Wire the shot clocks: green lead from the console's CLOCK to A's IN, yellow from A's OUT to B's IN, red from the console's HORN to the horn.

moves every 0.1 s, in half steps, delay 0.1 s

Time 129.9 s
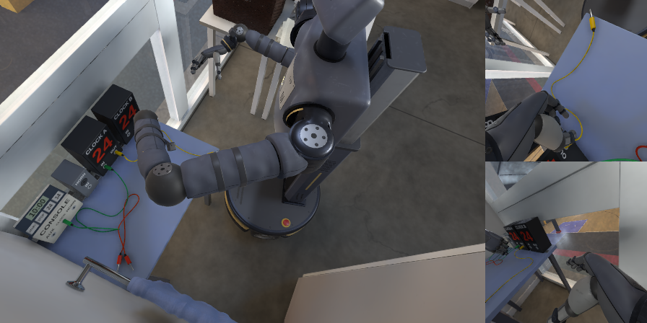C565 R487741458483558420402500521096t515488623i521606624m504606625r487607622l472604602e591721460 L436739365452582468467450420015t515474624i515432625m506457574r490459566l479461559e475649299

L549500507506474472500e501502497
L548502505505472474500
L548500505505472474500
L550500504506474472500
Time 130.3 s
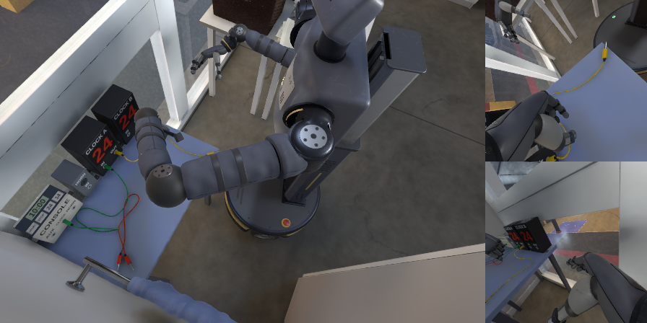C565 R487741458483558420402500521096t515488623i521606624m504606625r487607622l472604602e591722460 L448739366477590464474459413015t515474624i515432625m506457574r490459566l479461559e476650297

L550502504509474473500
L549504503510474475500
L549502503510474475500
L550502502510474475500e512512474
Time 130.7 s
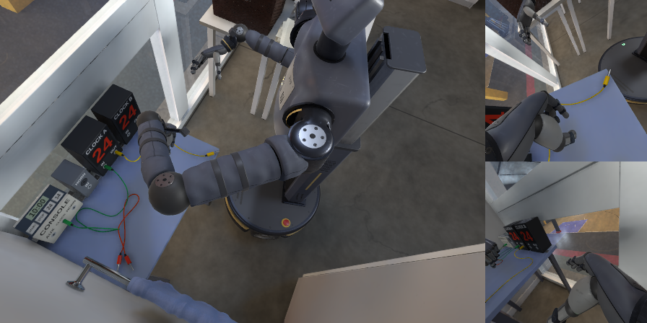C565 R487741458483558420402500521096t515488623i521606624m504606625r487607622l472604602e591722460 L458740367499595467483468407015t515474624i515432625m506457574r490459566l479461559e477652294

L549502503512472474500e511512476
L549504503512472474500
L548506501513474475500
L545508500514474477500
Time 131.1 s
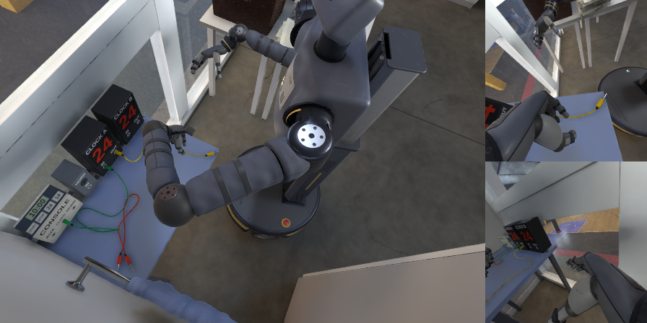C565 R487741458483558420402500521096t515488623i521606624m504606625r487607622l472604602e591721460 L470740368524595478498478403015t515474624i515432625m506457574r490459566l479461559e480655288

L542514500514474477500
L539516499516474476500
L537520498517472478500
L536522497518472479500
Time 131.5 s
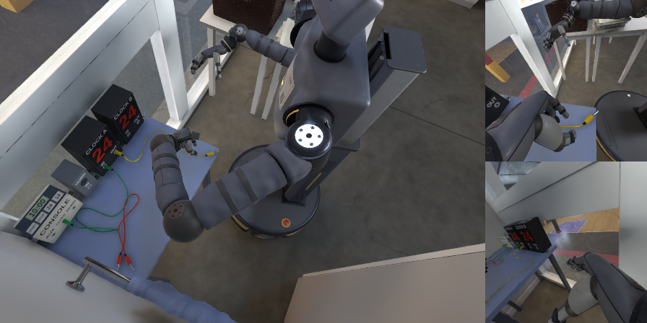C565 R487741458483558420402500521096t515488623i521606624m504606625r487607622l472604602e591721460 L480743369543590495514487402015t515474624i515432625m506457574r490459566l479461559e485662281

L534522498518474479500
L531522497516476481500
L527520498514480484500
L522516498511484488500
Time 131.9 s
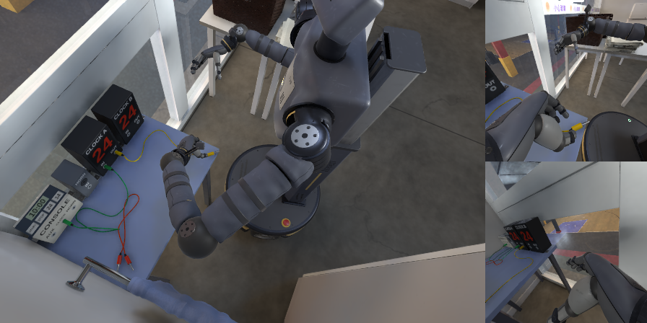C565 R487741458483558420402500521096t515488623i521606624m504606625r487607622l472604602e591721460 L489748369556581517534497406015t515474624i515432625m506457574r490459566l479461559e494672272

L516510499509488492500
L509508499507492496500
L504504500503496498500
hold
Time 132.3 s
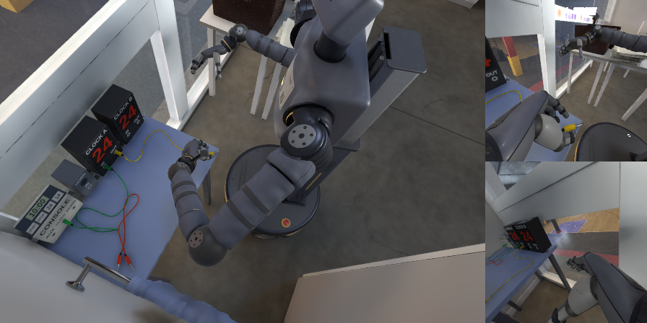C565 R487741458483558420402500521096t515488623i521606624m504606625r487607622l472604602e591721460 L492750369558577527541501409015t515474624i515432625m506457574r490459566l479461559e498675270

hold
L500506504i500501500
L500516507500502500500t500495499i501505499m500500499e491506512
L498528508t500498500i500503500m500500501
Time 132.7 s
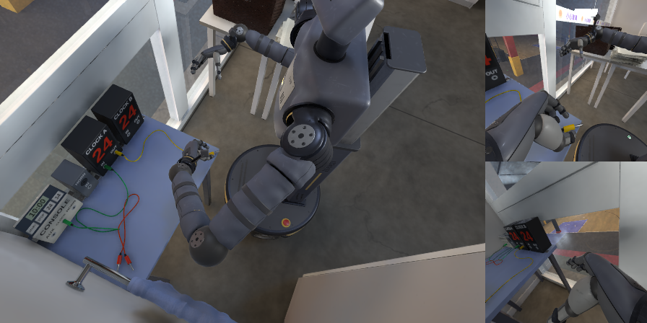C565 R487741458483558420402500521096t515488623i521606624m504606625r487607622l472604602e591721460 L492751370559576527541501409014t515474624i515433625m506457574r490459566l479461559e498675270

L496536509500502500500t500495499i500505499m500500499
L499538510t500501500i500499500m500500501
L501534506497502499500i500499500
L499522503
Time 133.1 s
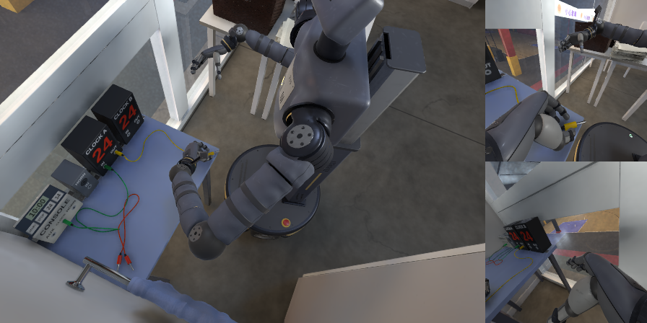C565 R487741458483558420402500521096t515488623i521606624m504606625r487607622l472604602e591722460 L492758372559576526540500408009t515470624i516436625m506457574r490459566l479461559e497680274

L498512501
hold
hold
L502504499t499495499i500505499m500500499
Lt500487497i501512497m500500497r500500497l500500498
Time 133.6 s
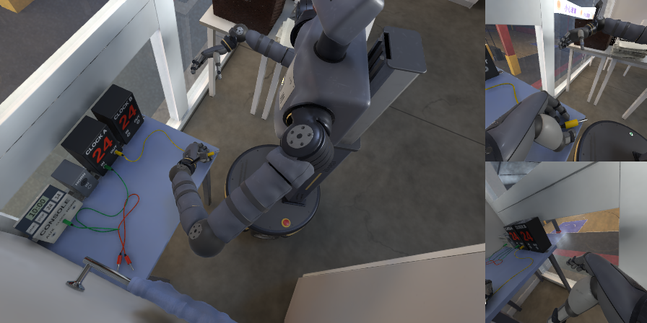C565 R487741458483558420402500521096t515488623i521606624m504606625r487607622l472604602e591721460 L492760372560576525539499408011t516472624i516435625m506457575r490459566l479461559e497682276

L502506499t501479494i503519494
Lt501481493i503517493m500500497r500500497l501500497
Lt500483494i502515494m500500497r500500497
Li502515494m500500497l501499498
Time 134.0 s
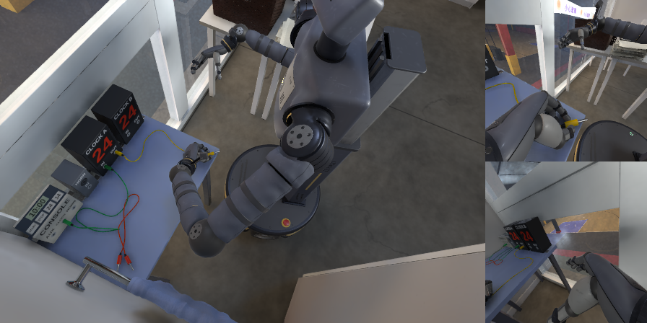C565 R487741458483558420402500521096t515488623i521606624m504606625r487607622l472604602e591722460 L492761372559576525539499408000t517464622i517443623m506457571r490460563l479461557e497682276

Lm500500497r500500497l500500498
L500502500m500500497l500500498
L500494500m500500497r500499497l500500498
L502484499
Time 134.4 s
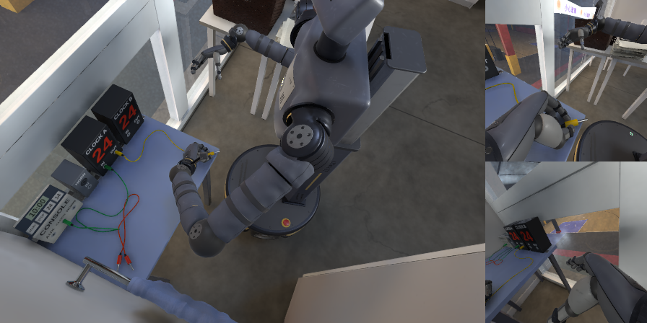C565 R487741458483558420402500521096t515488623i521606624m504606625r487607622l472604602e591722460 L492761372560576525539499408000t517464623i517443624m506456567r490460560l479461554e497682276

L501462502t501486495i502514495m500500497r500499497l500499498
L500442500t501492498i500507498m500500497e490460485
L500428500t501495499i500505499r500499498e490450480
L500424500m500499498l500499499e495452480
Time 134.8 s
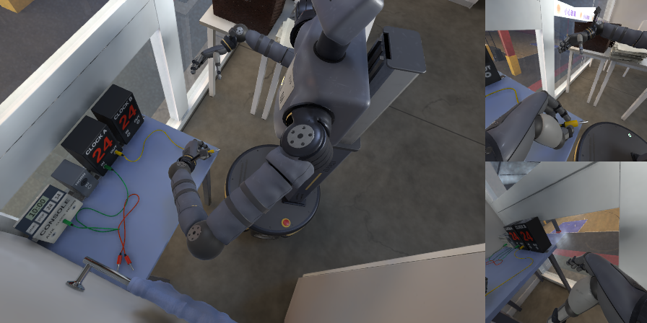C565 R487741458483558420402500521096t515488623i521606624m504606625r487607622l472604602e591721460 L492753372559577525539499408000t515464623i516443624m507456564r490459557l478460552e496677274

L500440500t502493498i501507498r499499499e498464485
L500462500t502493498i501506498r499499499l500499499e497476492
L500482500m500499500
Lt501492498i501507498r500499500
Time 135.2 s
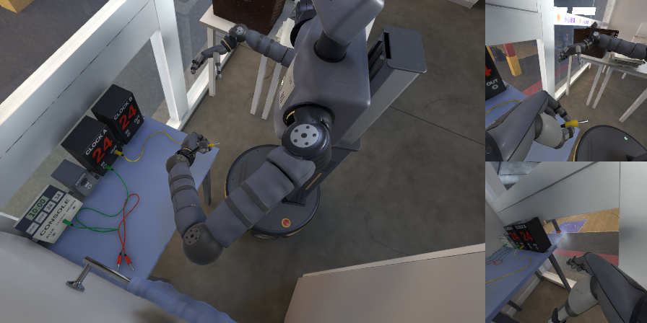C565 R487741458483558420402500521096t515488623i521606624m504606625r487607622l472604602e591721460 L492741372559577525539499408001t516465623i516442624m507455562r490458556l478459551e495669270

hold
hold
hold
L501502502
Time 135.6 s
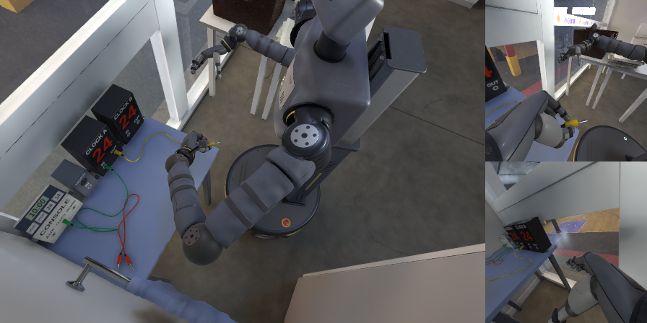C565 R487741458483558420402500521096t515488623i521606624m504606625r487607622l472604602e591721460 L492740372559576525539499408001t516465623i516442625m507455562r490457556l478458551e495668270

L502502503e503508501
L503504508e504516502
L502506511497500499500e503522508
L500510514494498499500e505528508
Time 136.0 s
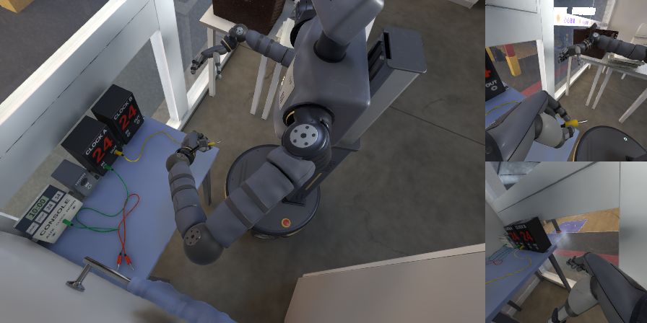C565 R487741458483558420402500521096t515488623i521606624m504606625r487607622l472604602e591722460 L492741373560576524539499408001t516465623i516442625m507455562r490457556l478458551e495671271

R500500500 L497514518493494497500e506532510
L492516521493490497500e510540513
L485518526493484497500e513544513
L477522528493476497500e514544515
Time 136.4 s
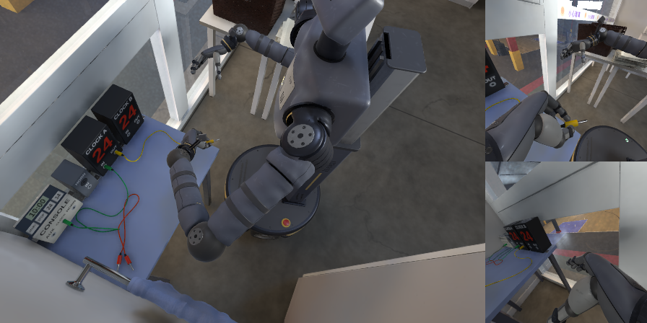C565 R487741458483558420402500521096t515488623i521606624m504606625r487607622l472604602e591721460 L491743377560576524544494411001t516465623i516442625m507455562r490457556l478458551e497677273

L471520530493470497500e514540515
L466518528493468497500t502491498i502509497e512536516
L462516526495464496500e511532514
L461514524495462496500t501492498i501508498e511530514
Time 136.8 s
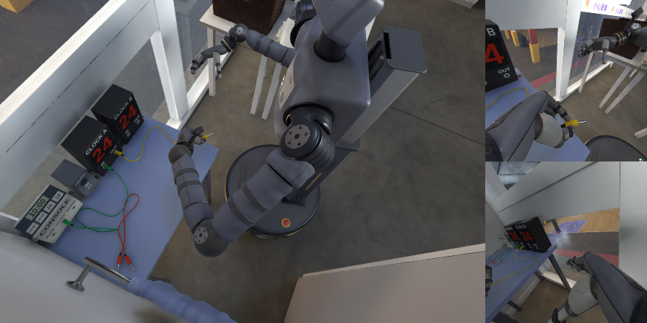C565 R487741458483558420402500521096t515488623i521606624m504606625r487607622l472604602e591721460 L483748384555576535565487425001t517464624i517442625m507455562r490457556l478458551e500688277

L460510523495462496500e510528515
L459508521495460496500t501490496i501510496e510528515
L455506519497458495500t501493498i501508497e512528516
L455504519497456495500t501491497i502509496e514530519
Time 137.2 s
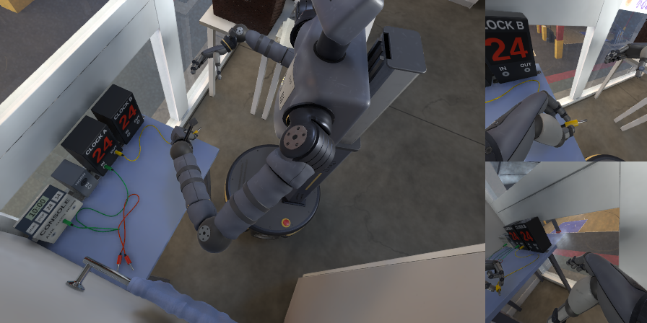C565 R487741458483558420402500521096t515488623i521606624m504606625r487607622l472604602e591722460 L475750389547575546582483445001t517464624i516442625m507455562r490457556l478458551e501693280

L451504516497454495500t501492498i501508498e514530522
L450502515498450497500t501490497i502510497e513532525
L447498509498448497500t501492498i501508498e512532528
L443496507499446494500t501490497i502510496e510530531
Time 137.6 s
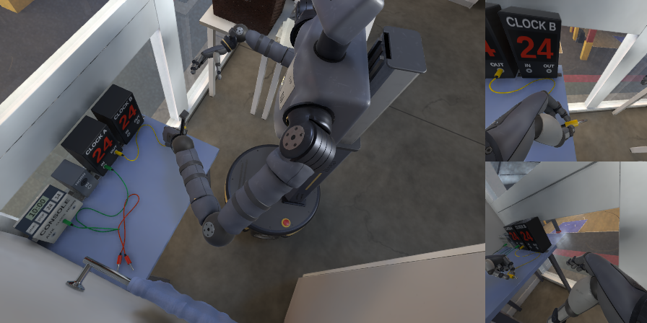C565 R487741458483558420402500521096t515488623i521606624m504606625r487607622l472604602e591721460 L463751393531575559595479477001t517464624i516442625m507455562r490457556l478458551e504699285

L441494504500442493500t501488496i502512495e506528536
L441492499500438493500t501486495i502514494e505526539
L440490495501436494500t500487495i502511496e503524543
L442490489501436494500t500486494i502513495e501522547
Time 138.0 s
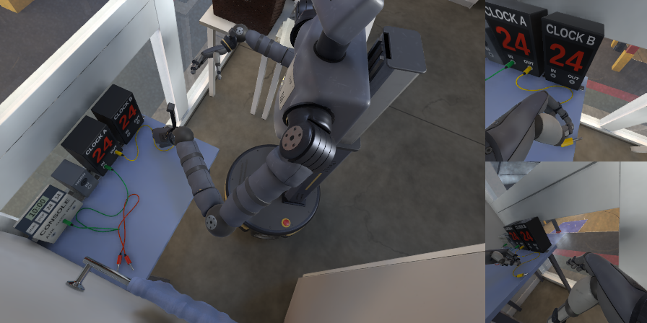C565 R487741458483558420402500521096t515488623i521606624m504606625r487607622l472604602e591721460 L449749393507574567595474519000t517459622i517448623m507455562r490457556l478458551e506705292

L443488481501436494500t498502502i499496503m500502512r500503510l501503509e499520548
L446486474501436494500t498501502i498498502e498516546
L452486471502438496500i499500502e498514546
L458486470503442498500t500497500i500504500e499512543
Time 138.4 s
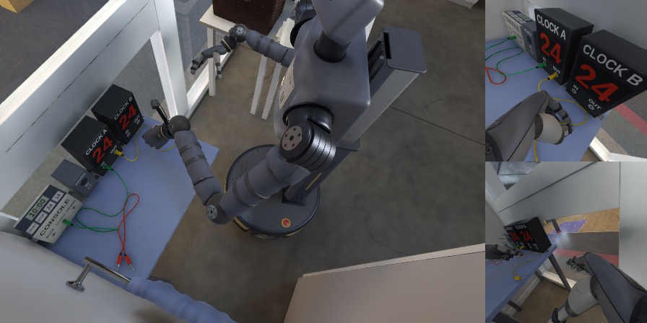C565 R487741458483558420402500521096t515488623i521606624m504606625r487607622l472604602e591721460 L436746389478573565574469560000t515460624i516446625m507457573r490460565l479462559e506709302

L511502507500514500500t501492498i502508497m499500500l500499500e501498490
Lt502483494i503517493m500500497r500500497l501499498e500492474
L513504506498516501500t502476490i504523489l501500497
Lm500500497r500500497l501500497
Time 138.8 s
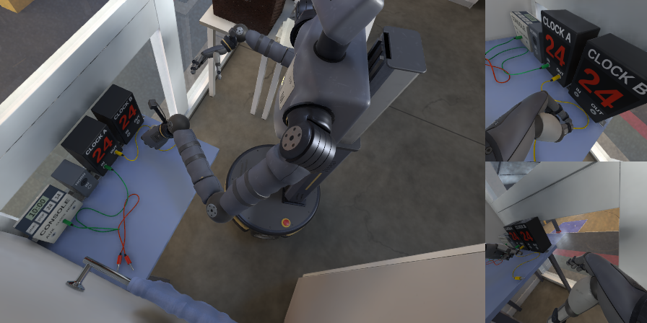C565 R487741458483558420402500521096t515488623i521606624m504606625r487607622l472604602e591721460 L436746388478573565574469560000t515458624i517448625m506457573r490460564l479461558e506709303

Lt503479490i504521490m500500497r500500497l501500497
L503500501t503481490i504520490l500500498
L507498500499504503500t502491495i502510495m500500499r500499500l501500500
L514496500498510504500t501508499i500492500m500500503r500500502l500500503
